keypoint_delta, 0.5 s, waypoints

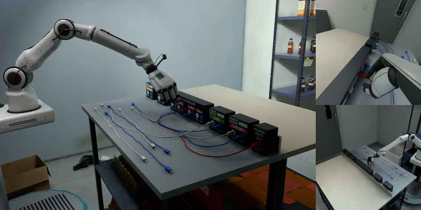R 74 404 1449, 32 92 23, 47 6 -88, 7, tips 22 46 176, 22 86 178, 9 62 105, -14 57 94, -31 56 84. Base. Camera 492, -1 28 96, 100 4 0

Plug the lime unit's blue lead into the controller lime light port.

R429481559418492536447501553t500500500i500500500m500500500r500500500l500500500 B500500500
